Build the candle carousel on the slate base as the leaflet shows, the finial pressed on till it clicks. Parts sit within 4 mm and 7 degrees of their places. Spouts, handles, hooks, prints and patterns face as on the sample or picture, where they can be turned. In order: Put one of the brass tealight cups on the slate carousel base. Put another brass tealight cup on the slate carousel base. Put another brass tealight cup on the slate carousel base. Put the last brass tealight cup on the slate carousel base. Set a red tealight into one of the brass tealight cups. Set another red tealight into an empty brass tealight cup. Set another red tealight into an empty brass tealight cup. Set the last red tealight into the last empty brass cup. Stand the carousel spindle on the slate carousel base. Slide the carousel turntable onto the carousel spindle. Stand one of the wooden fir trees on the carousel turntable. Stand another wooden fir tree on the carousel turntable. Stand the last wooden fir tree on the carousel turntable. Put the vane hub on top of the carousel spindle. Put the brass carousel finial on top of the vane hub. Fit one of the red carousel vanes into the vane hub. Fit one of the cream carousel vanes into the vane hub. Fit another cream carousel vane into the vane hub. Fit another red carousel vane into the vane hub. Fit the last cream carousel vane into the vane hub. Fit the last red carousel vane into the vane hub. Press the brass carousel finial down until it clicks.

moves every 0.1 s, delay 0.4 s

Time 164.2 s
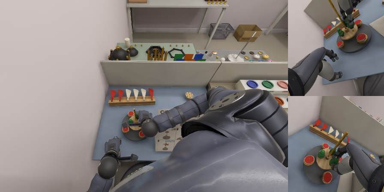C555 R495673321483598500500500600017t515530624i524561625m506563625r490543556l478542551e578606320 L466683286500600500518500402044t515483625i524424626m506424625r490460566l478461559e443632186 E465555

R500499500
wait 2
Rt500513496
hold
R499503500501500499500
R499505500503500498500
R498507500504500498500
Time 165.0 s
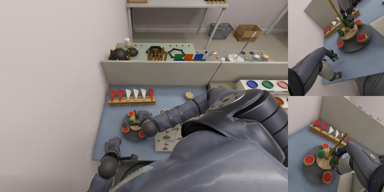C555 R495673321483598500500500600017t515530624i524561625m506563625r490543556l478542551e578606320 L466683286500600500518500402044t515483625i524424626m506424625r490460566l478461559e444632186 E465555

R498506500503500498500
R499505500502500499500
R500504500
R500503499
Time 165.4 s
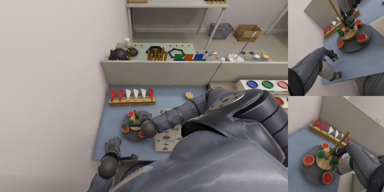C555 R494675321485599504500496600018t514529624i524561625m506563625r490543556l478542551e576608319 L466683286500600500518500402044t515483625i524424626m506424625r490460566l478461559e444632185 E465555

R500503499
R500504500
R500506500
R501507499501500501500
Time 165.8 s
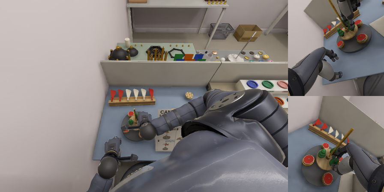C555 R494676321486599505500495600018t514529624i524561625m506563625r490543556l478542551e575609319 L466683286500600500518500402044t515483625i524424626m506424625r490460566l478461559e444632186 E465555

R501507499
R501507499502500502500t502514496
R501507499502500502500
R501503500500500500500
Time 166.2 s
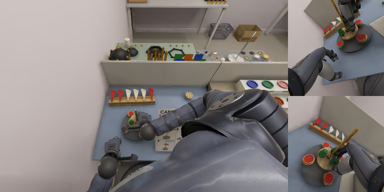C555 R494678321485599505500494600018t514529624i524561625m506563625r490543556l478542551e575610318 L466683286500600500518500402044t515483625i524424626m506424625r490460566l478461559e444632186 E465555

R499499502497500497500
hold
R499499501
hold
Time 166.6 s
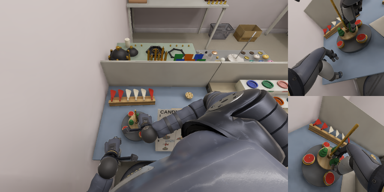C555 R494680321483598508500492600017t514529624i524561625m506563625r490543556l478542551e575610317 L466683286500600500518500402044t515483625i524424626m506424625r490460566l478461559e443632186 E465555

hold
hold
Rt501508498i499496499m500496498
Rt500501500i500499500m500499500
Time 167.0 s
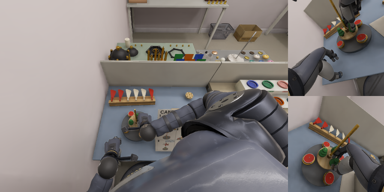C555 R494679321485599505500495600018t514529624i524561625m506563625r490543556l478542551e575610317 L466683286500600500518500402044t515483625i524424626m506424625r490460566l478461559e444632185 E465555

Rt500499500i500501500m500501500
Rt500498500i500502500m500503500
Rt500497500i500504500m500504500
Rt500495500i500508500m500506500r500499501l500499501
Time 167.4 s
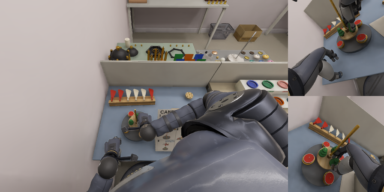C555 R494679321485599505500495600018t514529624i524561625m506563625r490543556l478542551e575610317 L466683286500600500518500402044t515483625i524424626m506424625r490460566l478461559e444632186 E465555

Rt501496500r500500503
Rt501498500r500499504l501498505
Rr500497504l501499504
Rr500497504
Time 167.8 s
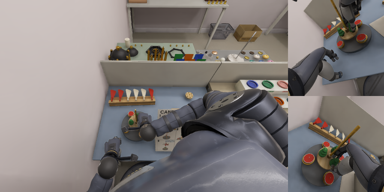C555 R494679321485599505500494600027t514525624i524566625m506568625r490543556l478541551e575610317 L466683286500600500518500402044t515483625i524424626m506424625r490460566l478461559e444632185 E465555

R500498500r500498504l501499503
R501492500r500500502
R502486499r500500502l500499502e502494506
R503482499l500500502
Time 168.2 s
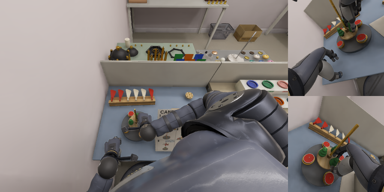C555 R494679321485599505500494600033t515523624i524570625m506570625r490540561l479540555e575610317 L466683286500600500518500402044t515483625i524424626m506424625r490460566l478461559e444632186 E465555

R503480499r500501502
R503481500
R502486499
R501493499
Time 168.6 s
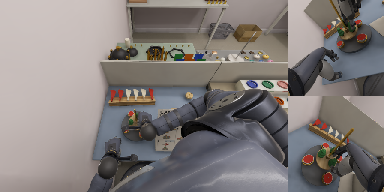C555 R495674321485599505500494600033t515523624i524570625m506570625r490539565l479538558e576608319 L466683286500600500518500402044t515483625i524424626m506424625r490460566l478461559e444632186 E465555

hold
hold
R500489501t500497500i500503500m500503500
R500477503500501499500t500489500i500511500m500511500
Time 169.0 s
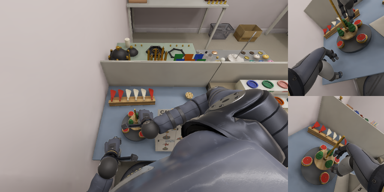C555 R496668321485599506500494600033t515523624i524570625m506570625r490540566l479539559e577606320 L466683286500600500518500402044t515483625i524424626m506424625r490460566l478461559e443632186 E465555

R501471508499503499500t500482500i500518500m500518500
R501472513499503499500e500489511
R502480520500503499500e502486512
R505489525500503499500
